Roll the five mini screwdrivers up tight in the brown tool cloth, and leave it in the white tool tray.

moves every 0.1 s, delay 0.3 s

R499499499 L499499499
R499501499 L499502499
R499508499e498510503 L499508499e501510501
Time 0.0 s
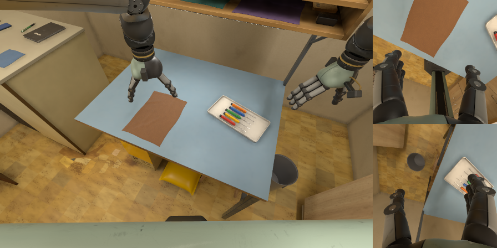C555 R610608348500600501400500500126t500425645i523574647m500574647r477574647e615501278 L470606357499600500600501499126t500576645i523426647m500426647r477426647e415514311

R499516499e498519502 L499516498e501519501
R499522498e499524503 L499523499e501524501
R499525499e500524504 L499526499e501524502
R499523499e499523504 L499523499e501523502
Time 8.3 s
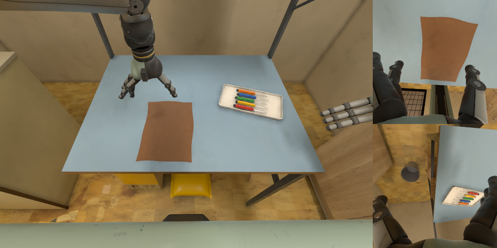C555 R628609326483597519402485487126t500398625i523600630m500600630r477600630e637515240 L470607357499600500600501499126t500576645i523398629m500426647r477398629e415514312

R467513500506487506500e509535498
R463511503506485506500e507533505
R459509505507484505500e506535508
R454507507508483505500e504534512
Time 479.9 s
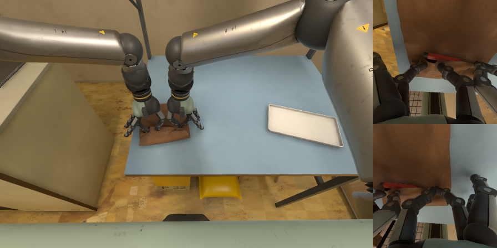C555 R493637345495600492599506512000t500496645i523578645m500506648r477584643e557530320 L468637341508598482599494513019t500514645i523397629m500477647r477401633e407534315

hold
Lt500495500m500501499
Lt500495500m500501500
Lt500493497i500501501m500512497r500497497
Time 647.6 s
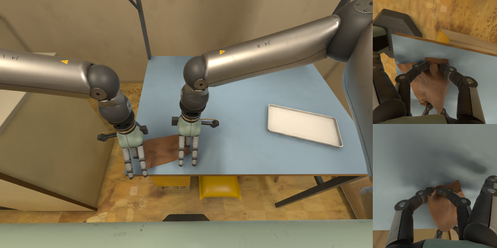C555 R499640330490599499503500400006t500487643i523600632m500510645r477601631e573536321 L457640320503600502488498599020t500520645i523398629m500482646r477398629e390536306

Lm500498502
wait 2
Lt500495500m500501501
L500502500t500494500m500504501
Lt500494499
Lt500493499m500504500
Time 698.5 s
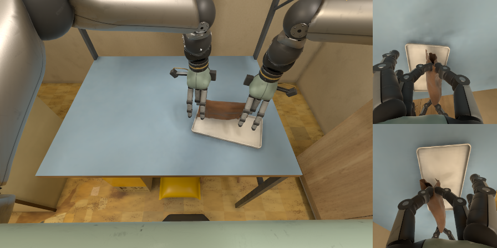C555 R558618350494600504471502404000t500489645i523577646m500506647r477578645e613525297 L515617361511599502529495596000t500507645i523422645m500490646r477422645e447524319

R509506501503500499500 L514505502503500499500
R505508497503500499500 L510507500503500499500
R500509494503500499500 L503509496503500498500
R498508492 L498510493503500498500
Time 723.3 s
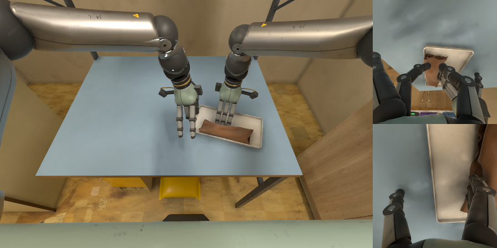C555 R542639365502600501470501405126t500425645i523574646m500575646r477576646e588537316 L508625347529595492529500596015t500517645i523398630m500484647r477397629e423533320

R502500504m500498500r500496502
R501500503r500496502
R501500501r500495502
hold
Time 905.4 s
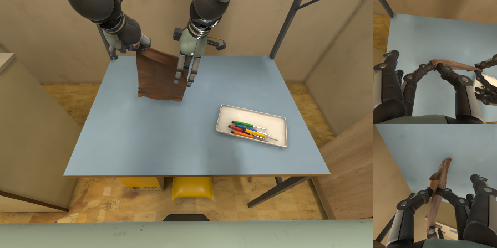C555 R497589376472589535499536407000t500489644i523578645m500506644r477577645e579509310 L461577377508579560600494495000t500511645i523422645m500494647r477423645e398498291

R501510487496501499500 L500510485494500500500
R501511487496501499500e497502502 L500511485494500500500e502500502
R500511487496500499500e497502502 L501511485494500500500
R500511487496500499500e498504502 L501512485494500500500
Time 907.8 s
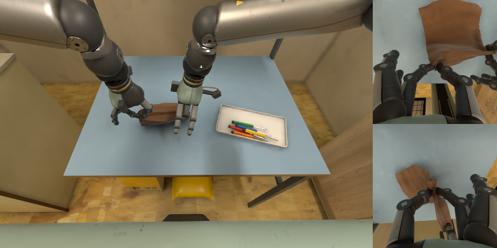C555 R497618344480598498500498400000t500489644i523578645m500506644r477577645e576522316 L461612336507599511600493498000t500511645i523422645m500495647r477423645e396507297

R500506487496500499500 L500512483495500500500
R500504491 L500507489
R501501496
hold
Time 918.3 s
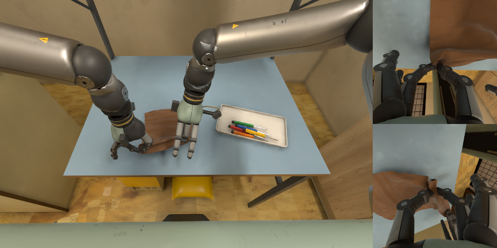C555 R497626324479593469499469405000t500489644i523578645m500506644r477577645e577530319 L461627313507599491600493500000t500511645i523422645m500495647r477423645e394518302

L500500499500500500500
hold
hold
R501501502 L500501502
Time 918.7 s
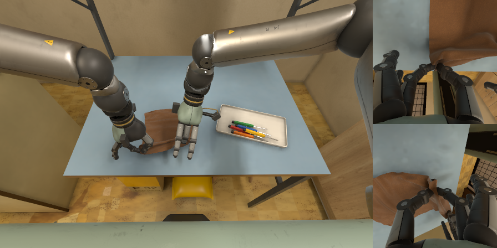C555 R497629325479592466499465406000t500490644i523578645m500506644r477577645e576533319 L461629314507599490600493499000t500511645i523422645m500495647r477423645e394519303

R501503505 L501503504
R501505506 L501504504
R501505506501500501500 L501503504501500500500
R501504505 L501503504
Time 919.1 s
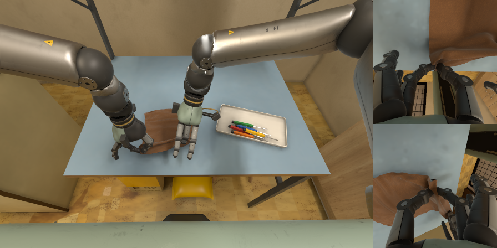C555 R497630325479592466499466406000t500490644i523578645m500506644r477577645e576533320 L461629314507599491600493499000t500511645i523422645m500495647r477423645e394519303

R501503505 L501503503
R500504505 L501504503
R500504505 L500503504
R501502503 L500501502
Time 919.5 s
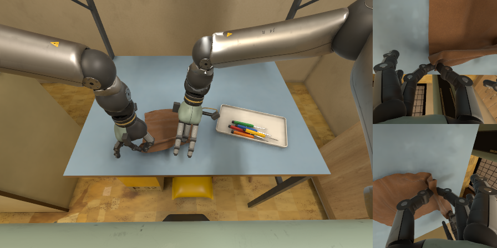C555 R497632328479592467499466406000t500490644i523578645m500506644r477577645e575535320 L461631316507599491600493499000t500511645i523422645m500495647r477423645e395521304

hold
hold
hold
hold
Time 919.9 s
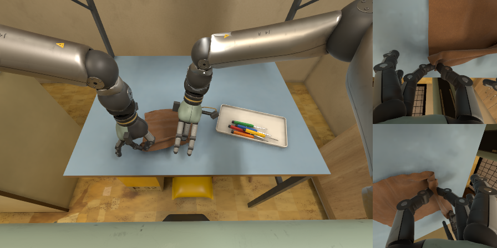C555 R497634330479592467499466406000t500490644i523578645m500506644r477577645e574535320 L461632318507599491600493499000t500511645i523422645m500495647r477423645e396521305

R501502500 L500501500
R501504500 L500502500
R501504499 L501502500500499500500
R500503500 L501501500
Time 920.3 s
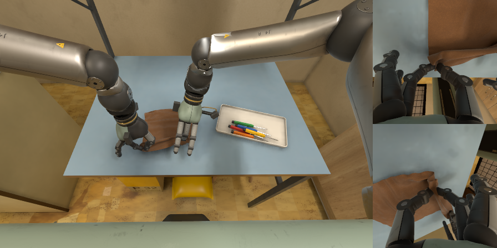C555 R497634330478592467499466406000t500490644i523578645m500506644r477577645e574535320 L461632318507599491600493499000t500511645i523422645m500495647r477423645e396521305

R500502499
L500500499
R501499499
hold
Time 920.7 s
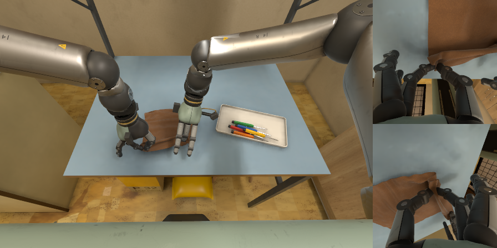C555 R497636331479592467499466406000t500489644i523578645m500506644r477577645e573537320 L461633318507599491600493500000t500511645i523422645m500495647r477423645e396522305

Rt500523487
Rt500517491i500506498m500476485r500506497
Rt500501498i500513493m500497497r500517491
Rt500489501i500518489m500513502r500516491
Rt500486501i500517488m500517502r500517489
Rt500485502i500513491m500519503r500512491
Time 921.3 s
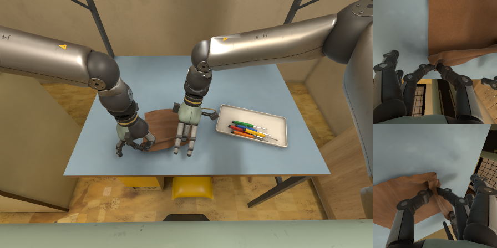C555 R497636331479592467499466406000t500489644i523579645m500506644r477578645e573537321 L461633318507599491600493500000t500511645i523422645m500495647r477423645e396522305

Rt500492501i500508494m500510501r500509493
Ri500505496m500503501
Rm500499500r500502498
hold
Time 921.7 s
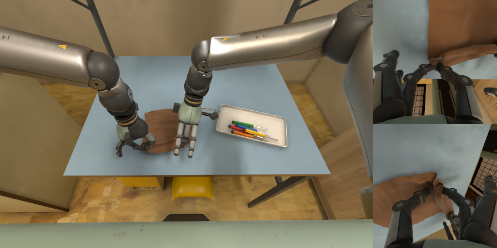C555 R497636331479592467499466406023t500479644i523598633m500520646r477598633e573537320 L461633318507599491600493500000t500511645i523422645m500495647r477423645e396522305

Ri500503497
Rt500501500r500502498
hold
R502495499
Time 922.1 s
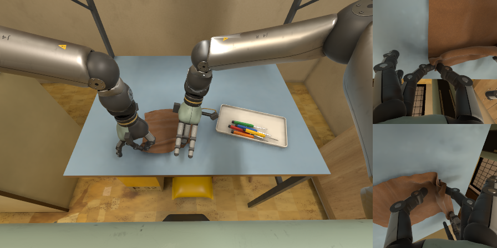C555 R497636331479592467499466406029t500476645i523601631m500523647r477602630e573537320 L461633318507599491600493500000t500511645i523422645m500495647r477423645e396522305

R504491498
R506488498500501500500
R507488498
R509488496502500500500e508489496
R511488494505500500500
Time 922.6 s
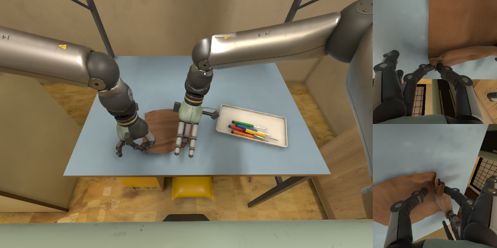C555 R498634330479592467499466406028t500477645i523601631m500523647r477601631e574536320 L461633318507599491600493500000t500511645i523422645m500495647r477423645e396522305

R514488492506500500500
R516489490506500500500
R517489490507500500500
R517489490507500499500
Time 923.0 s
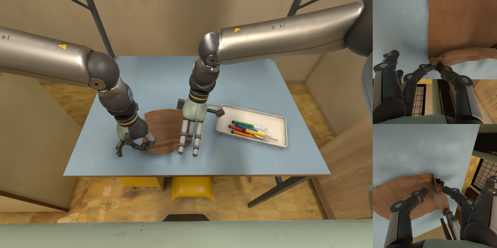C555 R501629329478593471498470405028t500477645i523601631m500523647r477601631e579531318 L461633318507599491600493500000t500511645i523422645m500495647r477423645e396522305

R516489490507500499500
R515490490507499500500
R510494493
R504497497501500500500
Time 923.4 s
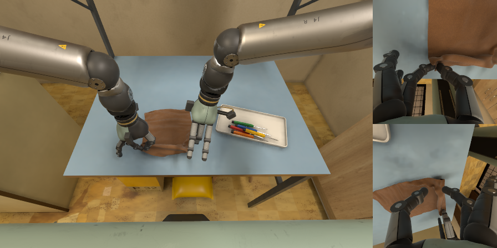C555 R508625326479596480498479402028t500477645i523601631m500523647r477601631e589527314 L461633318507599491600493500000t500511645i523422645m500495647r477423645e395522305

hold
hold
hold
hold
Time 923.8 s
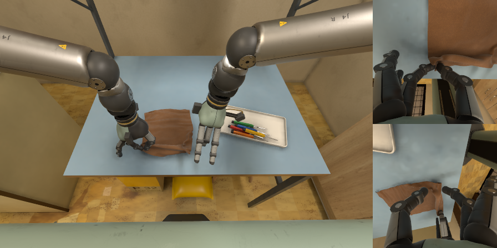C555 R512622323479597486499486401028t500477645i523601631m500523647r477601631e594525311 L461633318507599491600493500000t500511645i523422645m500495647r477423645e395522306

L502492498501500500500
L504485498502500499500
L505483498
L505483499501500499500
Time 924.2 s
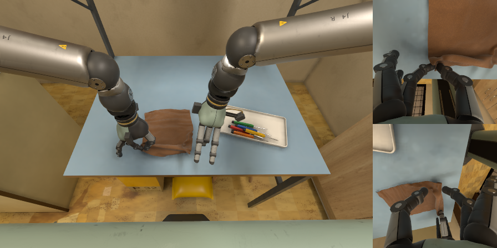C555 R512622323479597486498486401028t500477645i523601631m500523647r477601631e594525311 L461633318507599491600493500000t500511645i523422645m500495647r477423645e396522306

L505483499501501499500
L505483499501500499500
L505483499501500498500e500489494
L506482500502500498500e500489494
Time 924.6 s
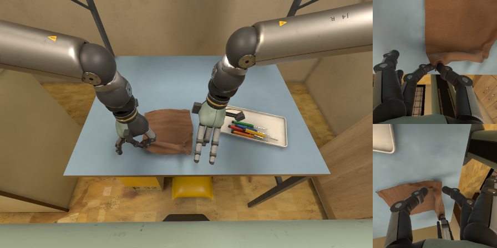C555 R512622323479597486499486401028t500477645i523601631m500523647r477601631e594525311 L463627318508599493600492500000t500511645i523422645m500495647r477423645e395519304

L507482500
L507482501501500499500
L508482502501500498500
L507483501501500498500
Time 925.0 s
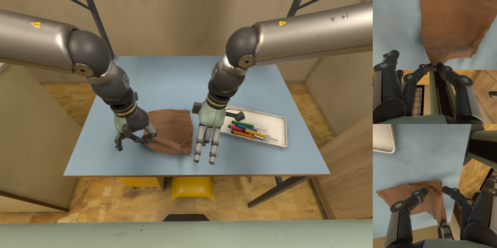C555 R512622323479597486499486401028t500477645i523601631m500523647r477601631e594525311 L466620318511599496599489499000t500511645i523422645m500495647r477423645e394514301

L508482501501500498500
L508482501501500498500
L508481502502500498500
L507482501
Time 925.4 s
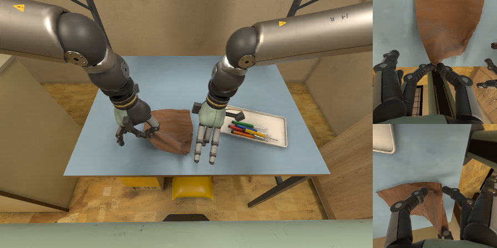C555 R512622323479597486499486401028t500477645i523601631m500523647r477601631e594525311 L469612319513599497599487499000t500511645i523422645m500495647r477423645e394511299

L507482501501500499500
L507483501501500498500
L505490501
L502496500
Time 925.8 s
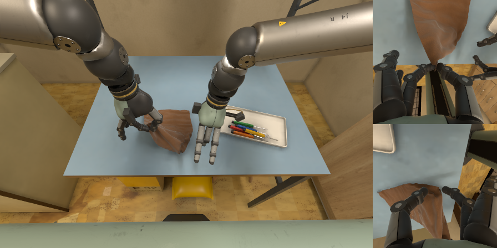C555 R512622323479597486499486401028t500477645i523601631m500523647r477601631e594525311 L472604320516599499599484499000t500511645i523422645m500495647r477423645e394508297

hold
hold
hold
hold
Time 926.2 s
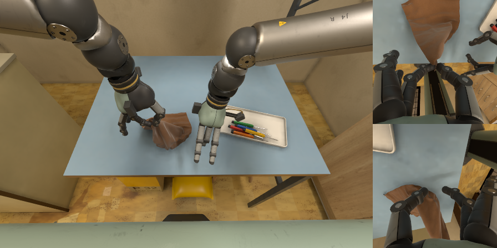C555 R512622323479597486499486401028t500477645i523601631m500523647r477601631e594525311 L474600321517598500598483499000t500511645i523422645m500495647r477423645e394507296

L497503503501500500500
L495506508502500500500e500502501
L494508510502500500500e500502501
L494508510502500500500
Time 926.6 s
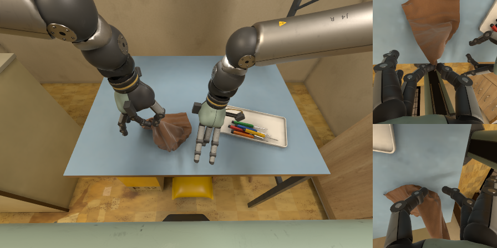C555 R512622323479597486499486401028t500477645i523601631m500523647r477601631e594525311 L474600321517598500598483499000t500511645i523422645m500495647r477423645e394507296

L494508509502500500500
L494508510502499500500
L494508510502500500500
L494508509502500500500
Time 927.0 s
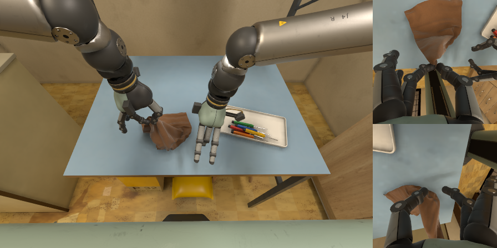C555 R512622323479597486499486401028t500477645i523601631m500523647r477601631e594525311 L472603325517598502598483498000t500511645i523422645m500495647r477423645e393508296

L494508509502500500500
L495509509502500500500
L496509509
L496509508501500500500
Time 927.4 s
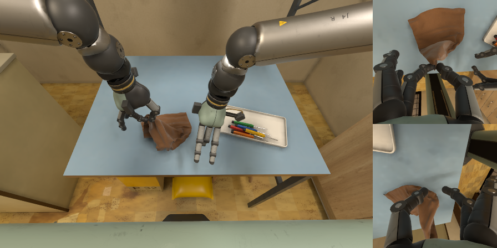C555 R512622323479597486499486401028t500477645i523601631m500523647r477601631e594525311 L469607330517598505598483498000t500511645i523422645m500495647r477423645e392510297

L495509509
L495509509502500500500
L496509509
L496509509
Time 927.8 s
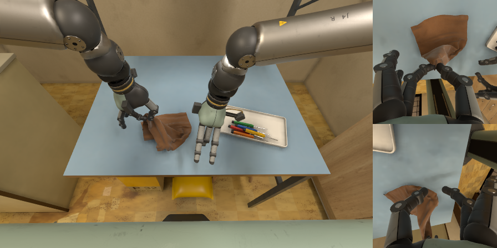C555 R512622323479597486499486401028t500477645i523601631m500523647r477601631e594525311 L467611334517598507598483498000t500511645i523422645m500495647r477423645e392513298

L495510508501499500500
L495509508502499500500
L495509509502500500500
L496509509
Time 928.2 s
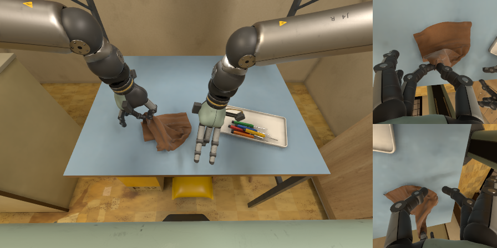C555 R512622323479597486499486401028t500477645i523601631m500523647r477601631e594525311 L465616339517598508598483497000t500511645i523422645m500495647r477423645e392516300

L498505505501500500500
hold
R501499499 L500499498
hold
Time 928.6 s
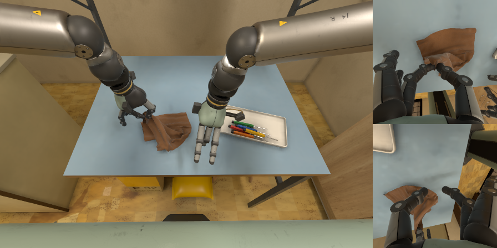C555 R512622323479597486499486401028t500477645i523601631m500523647r477601631e594525311 L462620343517598510598483497000t500511645i523422645m500495647r477423645e391519301

hold
hold
R488501500501500501500i500502498m500499500r500502498 L499500501499500499500
R476502500503500502500t500504499i500501499m500493498r500501499 L497501502498500499500
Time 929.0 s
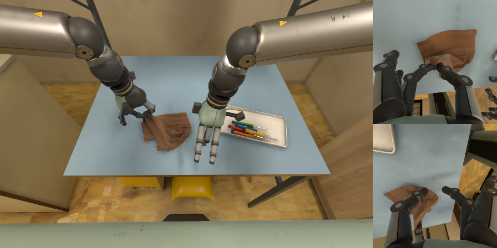C555 R512622323479597486499486401028t500477645i523601631m500523647r477601631e594525311 L462621343517598511598483497000t500511645i523422645m500495647r477423645e391519301

R470502500504500502500t500501500i500502498m500499500r500502498 L496501502498500499500
R470502500503500502500t500503499i500502498m500495499r500502498e478501509 L496501502498500498500
R472503500503500502500t500500501i500504496m500502501r500504497e478501508 L497501502498500498500
R473502501503500503500m500501501 L497501502498500499500
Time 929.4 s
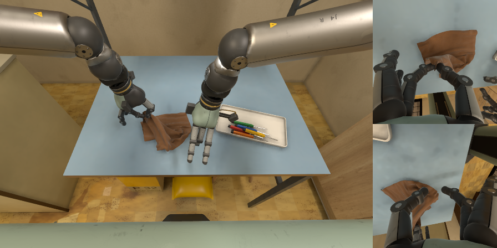C555 R506623324477597489499488401024t500478645i523600632m500520646r477600631e591526313 L461621344518598509598482498000t500511645i523422645m500495647r477423645e391519301

R473503500503500503500i500504496r500503497 L498500502498500499500
R474503501503500503500i500503498r500501499 L498500502498500499500
R478505500 L497501502498501499500
R482506500i500503497 L497501503498501498500
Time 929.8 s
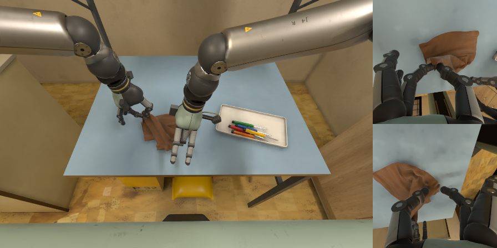C555 R493624325474596493499492400024t500478645i523600632m500520647r477602629e581526316 L460622346520598506598480498000t500511645i523422645m500495647r477423645e390521301

R484507500501501500500i500501499 L498501502498500498500
R485507499 L497501502
R485507499 L497501502498500499500
R486507500 L498500502
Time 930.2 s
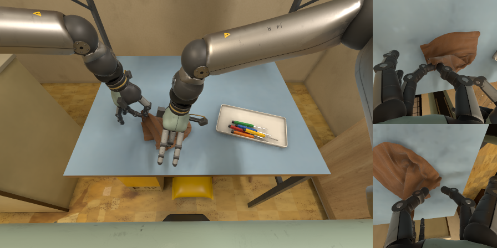C555 R484627325473596495499494400024t500478645i523602629m500520647r477603629e573529319 L459623347523597502597477498000t500511645i523422645m500495647r477423645e389522301

R492504500 L499500501499500499500e503498502
R498501499 Le502498501
hold
hold
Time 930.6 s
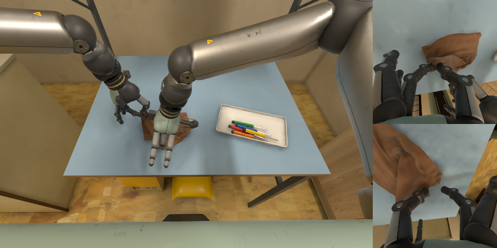C555 R477630325473596495499495400024t500478645i523602629m500520647r477603629e566532321 L457623348524597500597476499000t500511645i523422645m500495647r477423645e389523301

hold
hold
R498501499500499498500 L501500498
R496503499501499496500 L502500498
R495505499501499496500 L502501498
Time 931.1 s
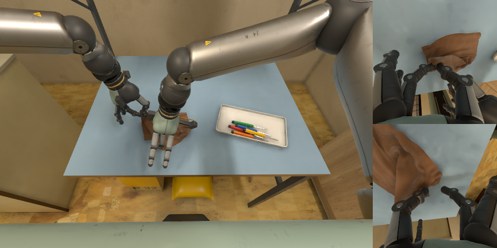C555 R477630325473596496499495400024t500478645i523602629m500520647r477603629e565532321 L457623348525597500597475499000t500511645i523422645m500495647r477423645e389522301

R496505500501500496500 L502501498
R498506499501500497500 L502501497
R499505499 L502501497
R500506499e496501500
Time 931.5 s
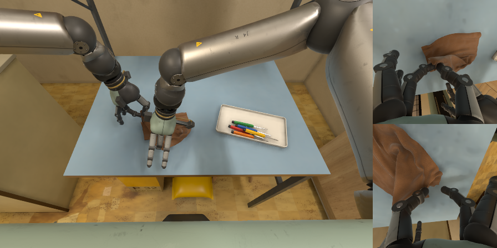C555 R475632326477597496500496400024t500478645i523602629m500520647r477603629e561532321 L458624348525597500597475499000t500511645i523422645m500495647r477423645e389522301

R501506499 L502500498
R501506499 L502501498
R500506499 L501501498500500501500
R500506499 L501501498
